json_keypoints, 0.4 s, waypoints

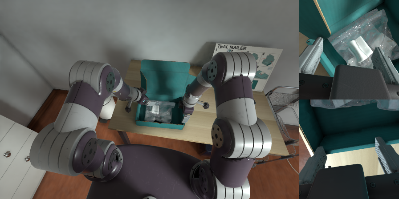R 407 -129 827, 0 0 -100, 100 7 0, 94. L 451 98 875, 48 -40 -78, -64 -76 0, 94. Base. Camera 8 13 1537, 55 9 -83, 17 -99 0
{"right": {"points": [407.2, -128.8, 947.5, 350.6, -132.9, 827.4, 464.0, -125.3, 827.6]}, "left": {"points": [393.5, 146.2, 968.8, 413.9, 54.6, 874.8, 487.2, 141.6, 874.7]}, "base": [0.0, 0.0, 0.000]}

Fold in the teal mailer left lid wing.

{"right": {"points": [405.1, -129.4, 936.3, 349.7, -133.4, 815.6, 463.4, -125.2, 817.0]}, "left": {"points": [354.1, 194.8, 980.6, 373.8, 103.4, 886.4, 447.2, 190.1, 886.1]}, "base": [0.0, 0.7, 0.000]}
